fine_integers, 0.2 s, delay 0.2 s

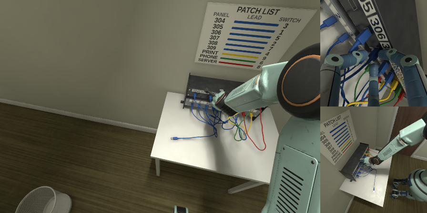R 613 14 173, 72 -11 -69, 31 -84 45, 22, tips 0 -20 146, 16 9 146, -16 9 145. Base. Camera 48 226 758, 60 13 -79, 21 -98 0
61319,1374,17346,25351,6818,10375,2212,0,-2008,14582,1607,903,14646,-1619,932,14525,0,0,0

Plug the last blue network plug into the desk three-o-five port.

57087,2582,20347,25334,7917,10705,2624,0,-2105,14669,1805,992,14654,-1859,1075,14690,0,0,0
